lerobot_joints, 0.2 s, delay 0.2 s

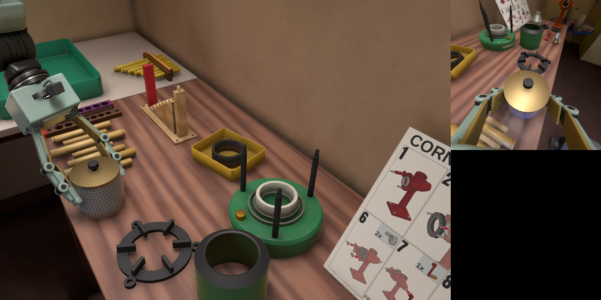R joints -15 50 137 -102 44 11, 597 -90 842, 22 -65 -73, -95 -32 0, 100. Torso joints 155. Camera 480 -800 1397, 44 69 -58, 84 -54 0
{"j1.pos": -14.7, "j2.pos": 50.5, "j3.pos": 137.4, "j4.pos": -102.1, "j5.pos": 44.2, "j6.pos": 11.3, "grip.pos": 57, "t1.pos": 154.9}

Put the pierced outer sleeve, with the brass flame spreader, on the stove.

{"j1.pos": -11.4, "j2.pos": 43.1, "j3.pos": 135.8, "j4.pos": -95.9, "j5.pos": 42.9, "j6.pos": -1.8, "grip.pos": 53, "t1.pos": 155.1}
